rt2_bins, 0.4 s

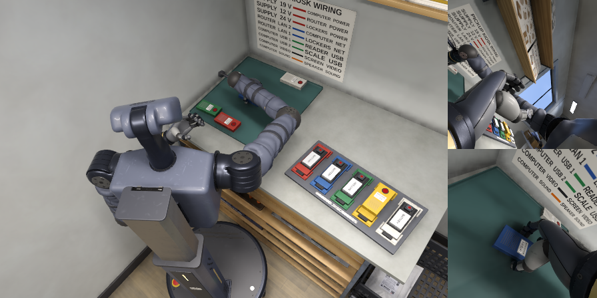R 674 -193 23, 0 0 -100, 83 -56 0, 68, tips 15 5 125, 24 88 125, 7 89 125, -10 40 66, -21 39 59. L 269 -23 281, -52 -77 38, -85 41 -34, 52, tips 15 -14 124, 21 -80 125, 4 -80 125, -12 -81 122, -27 -83 109. Base. Camera -436 -342 1154, 57 18 -80, 10 -98 -15

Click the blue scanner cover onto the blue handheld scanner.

0 128 128 128 128 128 128 149 128 137 127 128 118 128 128 118 128 128 128 128 128 128 128 128 128 128 128 128 128 117 128 128 128 128 128 128 128 128 128 128 128 128 128 128 128 128 128 128
